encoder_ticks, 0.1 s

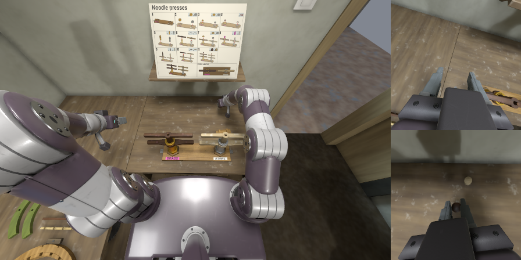R joints 2 51 26 61 45 12 -57, 680 -181 61, 55 13 -82, 23 -97 0, 23. L joints 43 -10 17 133 76 24 -105, 374 357 276, 65 6 -76, 9 -100 0, 60. Torso joints 656. Base. Head 0 57. Camera 13 0 759, 54 0 -84, 0 -100 0
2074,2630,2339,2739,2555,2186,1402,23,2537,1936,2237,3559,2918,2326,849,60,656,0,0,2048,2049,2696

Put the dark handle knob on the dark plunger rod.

2017,2553,2263,2935,2426,2150,1583,13,2537,1936,2237,3559,2917,2326,849,60,656,0,0,2048,2047,2696
